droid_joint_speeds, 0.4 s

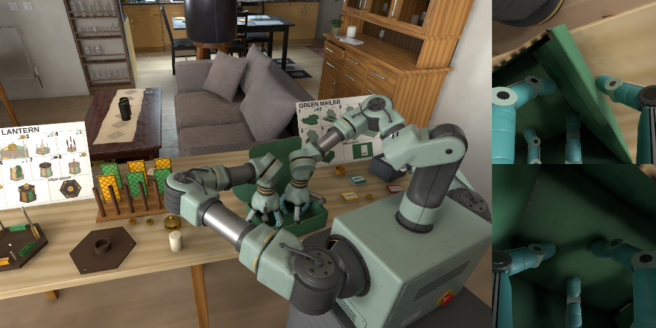R joints 110 12 -124 108 -96 66 159, 439 -35 816, 1 0 -100, 2 100 0, 48, tips 0 -32 145, 27 15 145, -29 16 145. L joints 95 29 -100 115 -119 97 145, 429 96 838, 1 -1 -100, 2 100 -1, 49, tips 0 36 146, 26 -16 145, -26 -16 145. Torso joints 266. Base. Camera -227 502 1605, 74 -37 -56, -44 -90 1

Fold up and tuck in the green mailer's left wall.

[0.02, 0.01, 0.01, 0.00, 0.02, 0.02, -0.02, 0.60, 0.000, 0.000, 0.000, 0.000, 0.000, 0.000, 0.000, 0.000, 0.000, 0.03, 0.06, -0.05, 0.02, 0.06, -0.11, 0.00, 0.99, 0.000, -0.047, -0.013, -0.060, 0.036, -0.025, 0.060, 0.034, -0.025, -0.011, 0.000, 0.000, 0.000]
